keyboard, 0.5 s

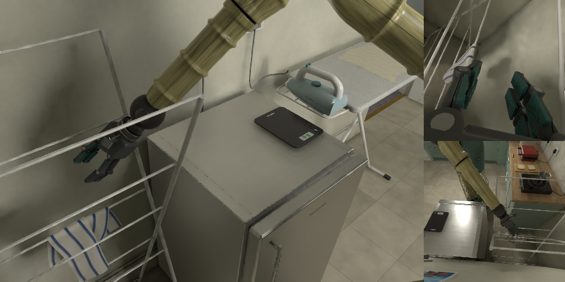R -300 669 725, -70 71 -12, -57 -44 70, 51. Camera 1672, 2 62 79, 100 -3 0

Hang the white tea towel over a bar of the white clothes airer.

> d68 r92 w14 e2 l6 z61
